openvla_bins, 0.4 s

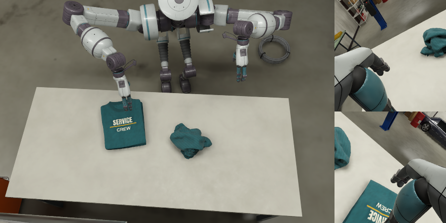R -236 -83 1765, 3 42 91, 15 90 -42, 119, tips 21 -14 152, 30 130 154, 6 130 155. L 414 -251 1743, 3 42 91, -15 -90 42, 119, tips 21 14 152, 30 -130 154, 6 -130 154. Base. Camera 2638, -3 -42 -91

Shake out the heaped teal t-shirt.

128 128 128 128 128 128 255 128 128 128 128 128 128 128 128 128 117 137 126 128 133 138 240 128 122 129 128 134 129 128 134 128 128 128 128
